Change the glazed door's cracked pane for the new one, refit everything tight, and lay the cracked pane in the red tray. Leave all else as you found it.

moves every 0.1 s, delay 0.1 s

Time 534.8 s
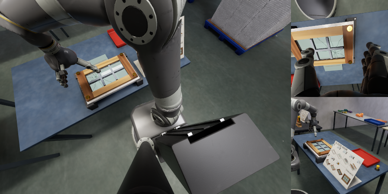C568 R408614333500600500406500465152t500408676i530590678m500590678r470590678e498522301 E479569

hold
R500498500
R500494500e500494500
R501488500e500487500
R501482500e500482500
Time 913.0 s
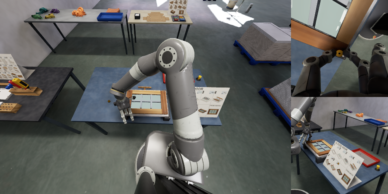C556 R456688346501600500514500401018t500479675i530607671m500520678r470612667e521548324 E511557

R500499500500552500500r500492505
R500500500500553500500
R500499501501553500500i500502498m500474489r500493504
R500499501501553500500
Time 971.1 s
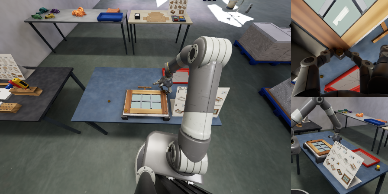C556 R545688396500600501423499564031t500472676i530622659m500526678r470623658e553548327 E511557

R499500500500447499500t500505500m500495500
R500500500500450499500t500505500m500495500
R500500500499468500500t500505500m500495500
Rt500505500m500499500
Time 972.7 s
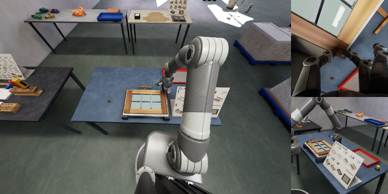C556 R545688396500600500479500598018t500479675i530604672m500520678r470605672e544548327 E511557

R500500501501553500500i500494503
R500500501501553500500i500494503m500476490
R500500501500553500500
R500501501500553500500
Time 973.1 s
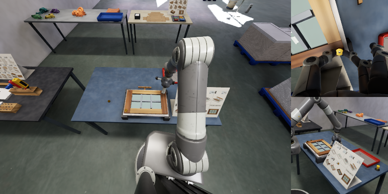C556 R545688396500600500558500581018t500478675i530597676m500519678r470605672e534548328 E511557

R500501501501553500500
R501501501501553500500
R501501501500553500500t500513496m500481493
R501501502500553500500t500505499m500493498r500501499
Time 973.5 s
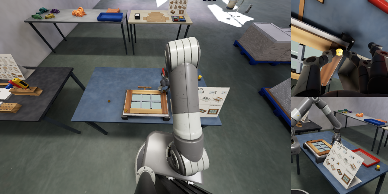C556 R545688396500600501599500511018t500478675i530595676m500519678r470605672e525550328 E511557

R501501501500547500500t500499500m500501500r500501500
R501501501500511499500t500498500m500502500
R501501500500469499500t500496500m500503500r500502499
R501501500500450499500t500496500m500503500
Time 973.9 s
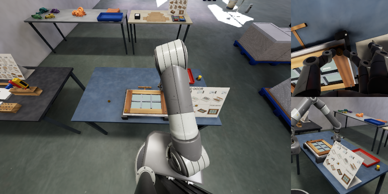C556 R545688396500600501597500475022t500477675i530595676m500522678r470605672e523551328 E511557

R501501499500446500500t500496500i500502499m500503500r500501500
R500500499500446500500r500501500
R500499500500447500500t500499500i500510495r500506496
R500500500500447500500i500517490r500508494
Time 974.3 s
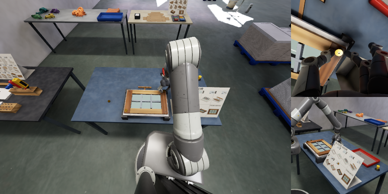C556 R545688396500600501584499555029t500472676i530596676m500525678r470606672e532548327 E511557

R500500500500447500500i500516490m500501500r500510493
R500500500500447500500i500516489
R500500500500447500500i500513491r500513489
R501500500500447499500t500499500i500510492r500509492
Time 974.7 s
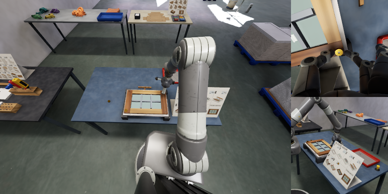C556 R545688396500600501516499599030t500472676i530616664m500526678r470615665e542548327 E511557

R501499500500447499500r500508493
R500499499499447500500i500503497r500505496
R500500499499448500500t500503500m500496500r500505495
R500501500500448500500t500505500m500494500
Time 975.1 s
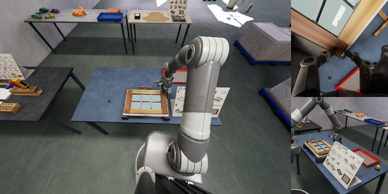C556 R545688396500600501437500578031t500472676i530624657m500526678r470622659e551548327 E511557

R500500500500447500500r500502498
R500500500500447500500t500505500m500494500
R501500500500453500500t500505500m500499499
R501501500500489500500t500499500m500497499
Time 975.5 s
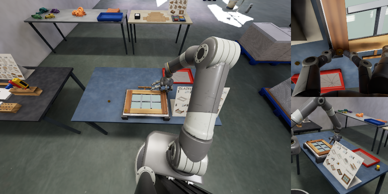C556 R545688396500600501400500507022t500477676i530624657m500522679r470625657e559549327 E511557

R500501499500531500500t500504498i500498502m500488496r500497502
R499500500500550500500t500509496i500494505m500478492r500493506
R500499500500554500500t500515494i500493506m500473488r500493506
R501499500500554500500t500515494i500492506m500475489r500492506
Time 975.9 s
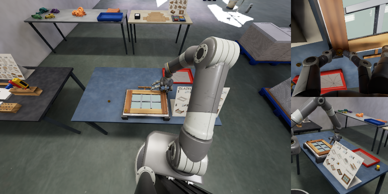C556 R545688396500600501413500550018t500478675i530621660m500519678r470621660e553548327 E511557

R502500500500554500500t500515494i500492506r500492506
R501499500500554500500i500492506r500492506
R501499500500553500500i500492505r500492505
R501500500500553500500i500492505r500492505
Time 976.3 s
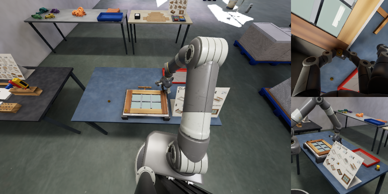C556 R545688396500600500479500598018t500478675i530612667m500519678r470611667e544548327 E511557

R501499500501553500500i500492505r500492505
R501499500501553500500i500492505r500492505
R501500500500553500500i500492504r500492504
R501500500500553500500i500493503e476503501
